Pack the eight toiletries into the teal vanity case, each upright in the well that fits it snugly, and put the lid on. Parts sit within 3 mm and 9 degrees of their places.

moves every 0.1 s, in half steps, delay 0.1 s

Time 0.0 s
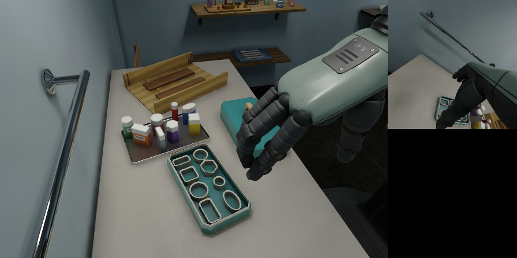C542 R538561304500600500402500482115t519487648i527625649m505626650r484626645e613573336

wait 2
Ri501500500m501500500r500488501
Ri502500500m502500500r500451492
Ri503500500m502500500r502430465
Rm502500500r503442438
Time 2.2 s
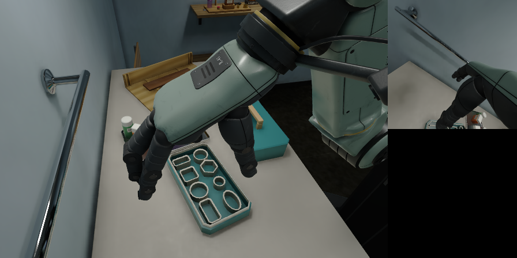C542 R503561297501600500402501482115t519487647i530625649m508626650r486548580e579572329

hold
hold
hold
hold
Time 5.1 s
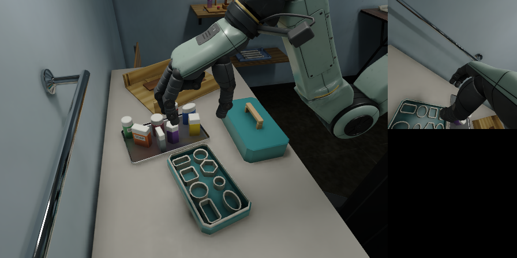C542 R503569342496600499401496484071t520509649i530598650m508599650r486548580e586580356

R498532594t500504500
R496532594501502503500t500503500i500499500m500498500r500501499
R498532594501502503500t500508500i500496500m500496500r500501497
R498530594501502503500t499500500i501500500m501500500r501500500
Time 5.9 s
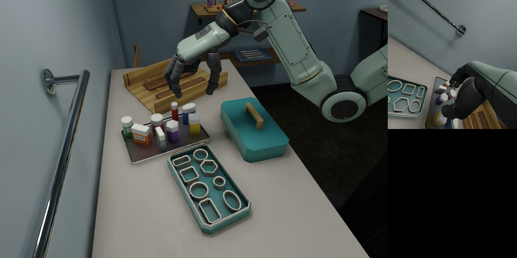C542 R501584384493600499401493486063t519515649i531597650m508598650r486549580e596586376

R498548564
R498546542
R500538522
R500524506
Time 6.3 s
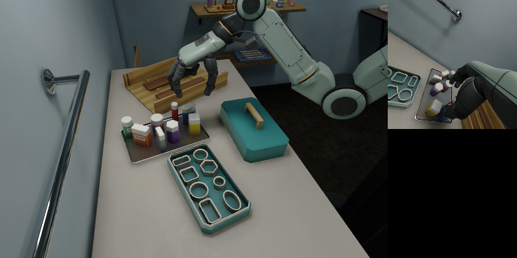C542 R501594397492600498401492487064t519515649i531597650m508598650r486549580e600588382

R500512500502500501500
hold
hold
hold
R503506499t500502500i500498500m500498500
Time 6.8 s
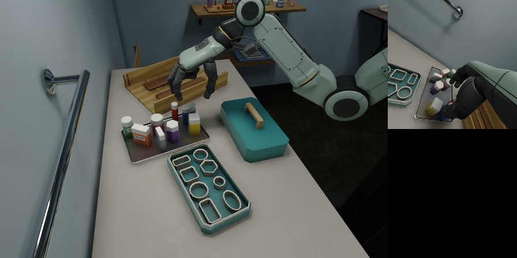C542 R501597397492600499401492487064t519515649i531597650m508598650r486549580e602589381

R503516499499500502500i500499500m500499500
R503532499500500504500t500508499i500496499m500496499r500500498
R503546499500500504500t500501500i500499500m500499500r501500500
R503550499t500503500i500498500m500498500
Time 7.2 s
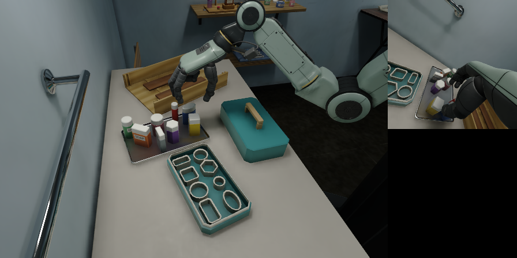C542 R501600397490600499401490487059t520518649i530595650m508596650r486549580e605590380

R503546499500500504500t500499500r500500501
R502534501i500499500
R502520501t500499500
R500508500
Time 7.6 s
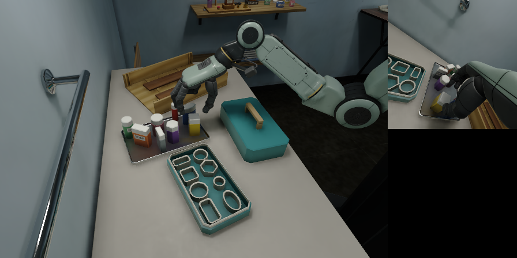C542 R501610397488599499402488487056t520519648i530593650m508594650r487549580e610593378

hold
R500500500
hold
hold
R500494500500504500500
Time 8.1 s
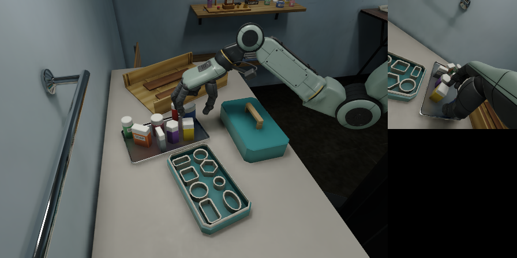C542 R501612397488599499402488487056t519519648i530593650m508594650r487549580e611593378

R499488497500508500500m500499500
R499486497500514500500
R497486497499522497500
R495490496499528497500
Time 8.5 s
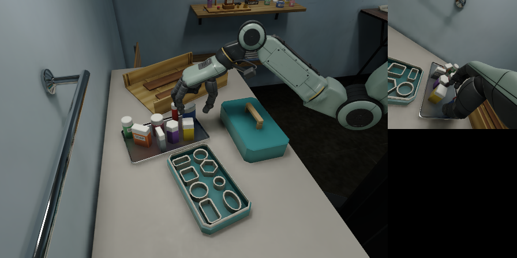C542 R501609397488599499401488496056t519519648i530593650m508593650r487549580e611594378

R495492496501532498500
R496494494501534498500
R496496494501536498500
R498498495500534496500
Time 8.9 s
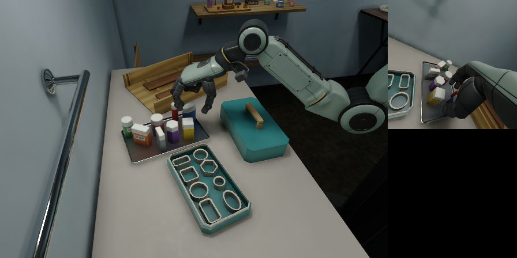C542 R500607396490599502403490521056t519519648i530593650m508593650r487549580e610594374

R498498495500534496500
R495498496499534497500
R493498495499534497500
R495498496499534497500
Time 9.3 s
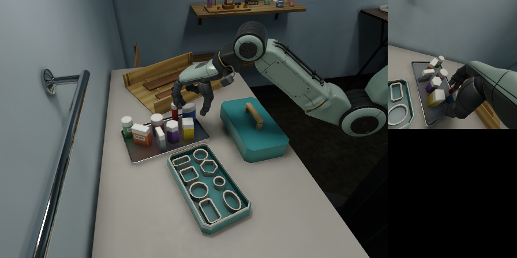C542 R500607395493600503412493546056t519519648i530593650m508593650r487549580e608593371

R496500494501534498500
R495500496501534498500
R495500496499534497500
R495500496497534497500
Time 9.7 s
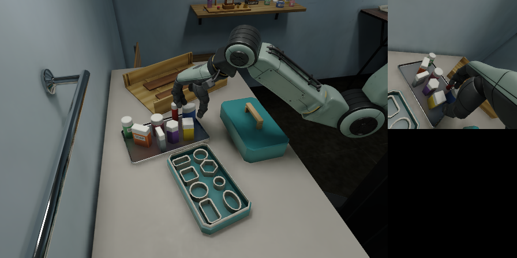C542 R499607394495600504427494568056t519519648i530593650m508593650r487549580e603591368

R495500496499534497500
R495500496499534497500
R497502497498534499500
R498502495498534499500
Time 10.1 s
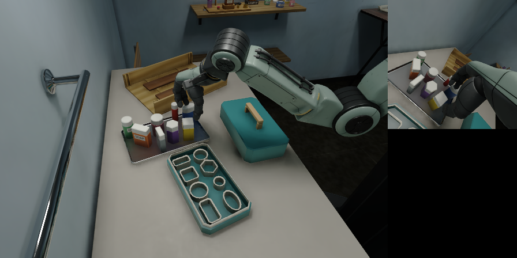C542 R498607393498600503448497585056t519519648i530593650m508593650r487549580e597588365

R495504496497534497500
R495506496497534497500
R495506496498534499500
R497508497498528499500
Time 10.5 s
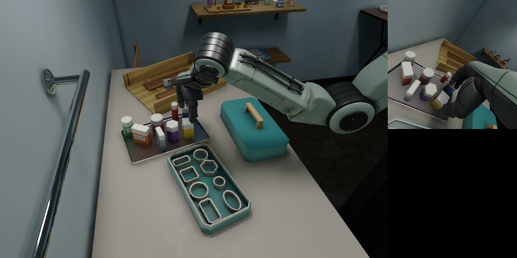C542 R497608392500600501473499596056t519519648i530593650m508593650r487549580e591584363

R499512497498522499500
R498516499498514499500
R500516500500506500500
R500510500500502500500
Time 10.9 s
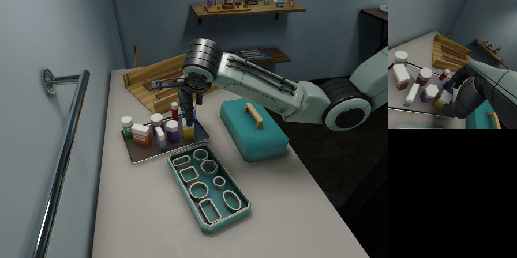C542 R497611392500600500487500599056t519519648i530593650m508593650r487549580e587581363

hold
hold
hold
R500512500t500503500i500497500m500497500
R500522500t500505500i500495500m500495500
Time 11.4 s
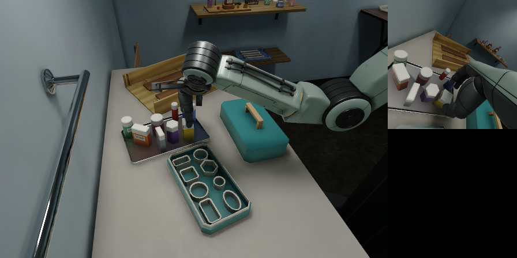C542 R497612392500600500488500599056t519519648i530593650m508593650r487549580e587581363

R500526500i500495500
R500526500t500504500i500495500m500495500
R500520500t500503500i500495500m500495500
R500512500t500503500i500495500m500495500
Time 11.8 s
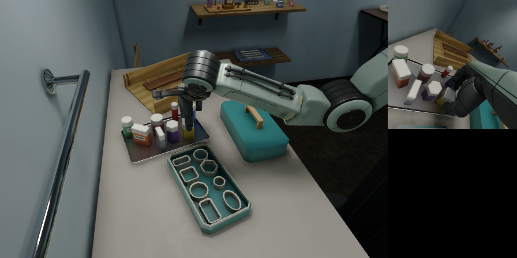C542 R497618392500600500488500599045t520524649i530588650m508588650r487549580e588582363

Rt500504500i500495500m500495500
Rt500504500i500495500m500495500
Rt500504500i500495500m500495500
Rt500504500i500495500m500495500
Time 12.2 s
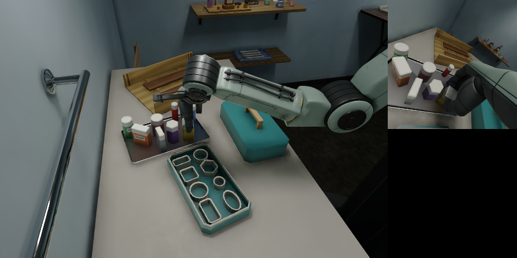C542 R497619392500600500488500599034t520528649i530581650m508581650r487549580e588582363

Rt500501500i500499500m501500500
Rt500510498i500496499m500497499r500500498
Rt501520494i499492497m500492496r500500496
Rt502527492i498488496m499488495
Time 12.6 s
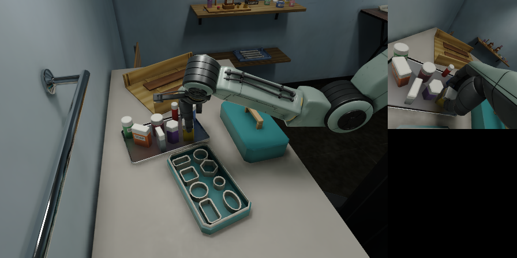C542 R497619392500600500488500599031t520529649i531579650m508579650r487549579e588582363

Rt503525493i498488496r500500496
R500498500t503525493i498486496m499487495r500500497
R500490500r500500497
R499478497r500501497
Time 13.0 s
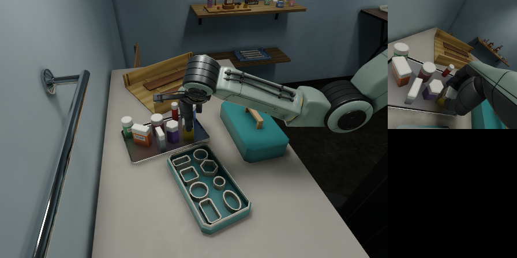C542 R497619392500600500488500599028t520531648i530578650m508579649r487549574e588582363

R501462487500498500500
R501448472500494500500r500501497
R501452444500486500500
R504462417500480500500i499487496r500501497
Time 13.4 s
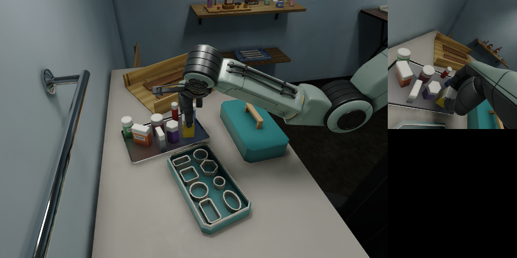C542 R497612389500600500486500599028t520531648i530578650m508578649r487550571e587581361

R505476403501478498500
R503486398501476498500
R503494398500476500500
R505500405498478499500
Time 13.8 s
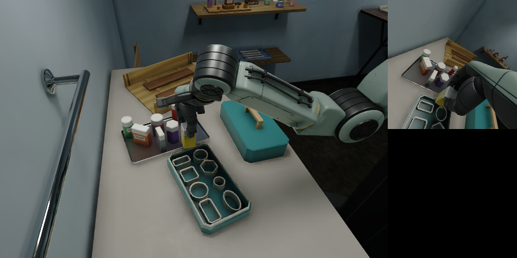C542 R498606368500600501469499595028t520531648i531578650m508578649r486551568e589582353

R503510425498482499500
R502520449498488499500
R502524475498494499500
R501522492
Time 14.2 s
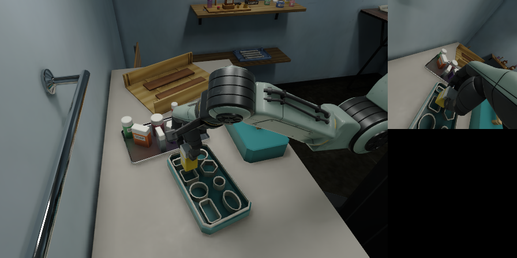C542 R498608351500600500456500590028t520531648i531578650m508578649r487551568e592583347

R500512500
R499502502499500502500
hold
hold
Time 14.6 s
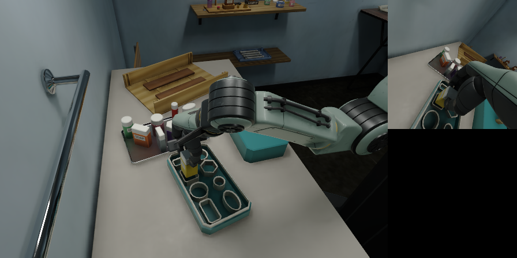C542 R498611350500600500456500590028t520531648i531578650m508578649r487551568e593584347

R500504500501500498500
R498512499503500499500
R498516499503500499500
R500518500
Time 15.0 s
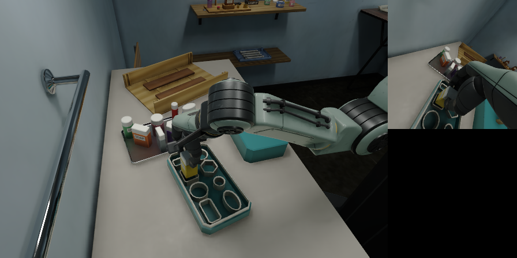C542 R498612350500600501456499590028t520531648i531578650m508578649r487551568e593584347

R500520500
R500522500
R502524501
R502526501
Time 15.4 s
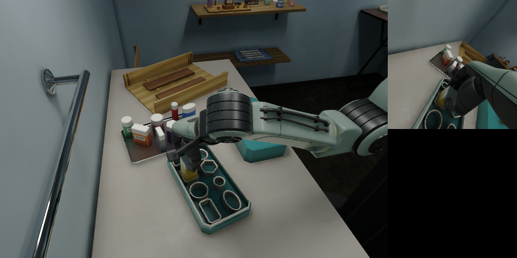C542 R498616350501600501456499590028t520531648i531578650m508578649r487551568e594584347

R500524500
R500520500
hold
hold
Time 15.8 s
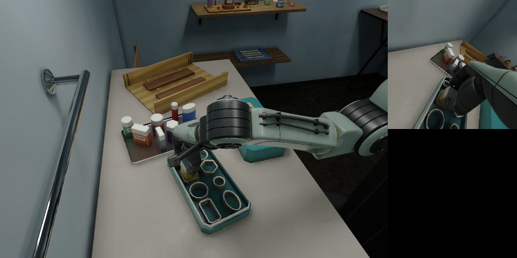C542 R498619350500600501456499590028t519531648i531578649m508578649r487551568e595585347

R500512500
R500510500
R500508500
hold
